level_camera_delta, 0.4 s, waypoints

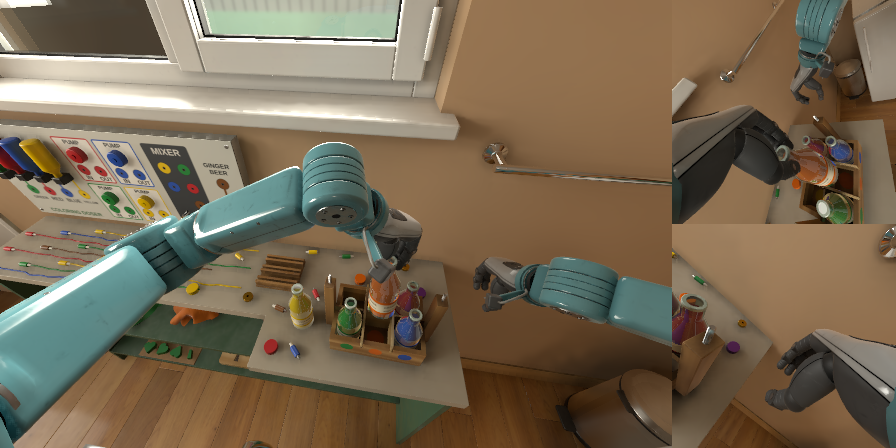R 317 487 290, 0 100 0, 14 0 99, 35, tips 15 22 124, 21 72 125, 4 72 125. L 92 350 265, 0 100 0, -82 0 -57, 18, tips 15 -29 124, 21 -61 126, 4 -62 125. Base. Camera 640, 0 69 72, 100 0 0

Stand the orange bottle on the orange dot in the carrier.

R500500500500500500501t500500500i500500500m500500500 L505550489500500501485t502484496i499511496m500505498 B500500500
